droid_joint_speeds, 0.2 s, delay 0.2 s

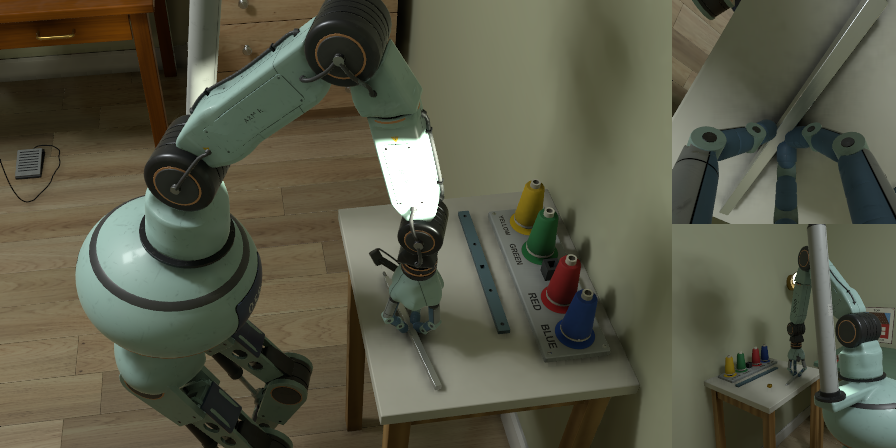R joints 2 29 127 0 15 -32, 352 -14 12, 0 -1 -100, 86 51 0, 6, tips 0 -15 144, 5 7 142, -6 6 142. Torso joints 251. Base. Camera 405 -953 1198, -14 69 -71, 98 20 0

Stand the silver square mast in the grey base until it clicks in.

[-0.09, -0.38, 0.22, 0.18, -0.53, 0.53, 0.93, 0.003, 0.005, 0.001, 0.000, 0.000, 0.000, 0.018, 0.010, -0.007, 0.000, 0.000, 0.000, 0.00]
